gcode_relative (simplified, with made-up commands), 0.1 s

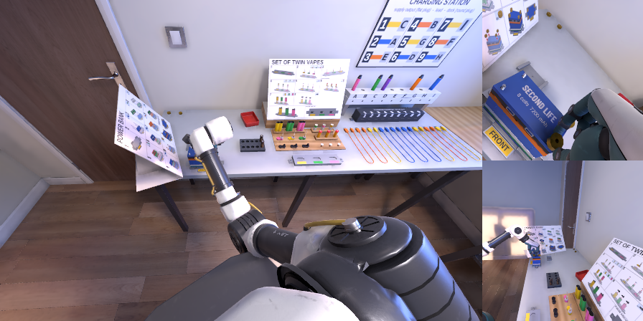R 579 -236 103, 1 -1 -100, 97 -25 2, 5, tips 9 32 124, 20 59 126, 7 45 70, -10 41 63, -21 40 56. Base. Head -32 47. Camera 77 -46 646, 55 -36 -75, -53 -85 2

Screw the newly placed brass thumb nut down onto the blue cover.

G91 G1 X0.0 Y0.0 Z0.0 A0.0 B0.0 C0.0 S0.0
M100 (thumb) 1.1 0.6 -0.8
M100 (index) -1.0 0.2 0.0
